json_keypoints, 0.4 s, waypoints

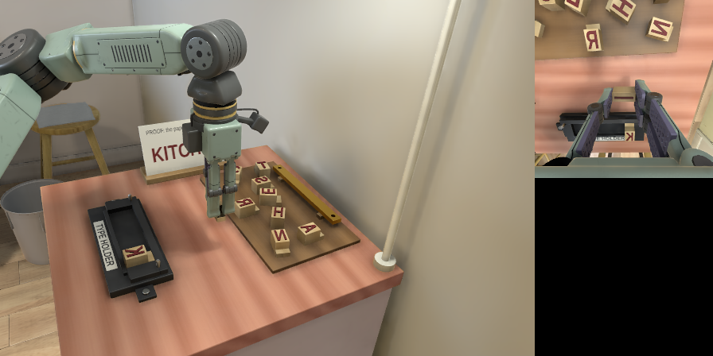R 641 -16 99, 1 0 -100, -4 -100 0, 33. Base. Camera 421 -553 495, 43 74 -52, 88 -48 6
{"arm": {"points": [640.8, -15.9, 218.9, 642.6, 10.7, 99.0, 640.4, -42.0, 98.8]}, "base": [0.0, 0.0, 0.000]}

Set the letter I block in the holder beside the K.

{"arm": {"points": [588.1, -8.9, 218.9, 573.1, 8.7, 98.8, 602.9, -27.5, 99.0]}, "base": [-0.6, -0.3, 0.000]}
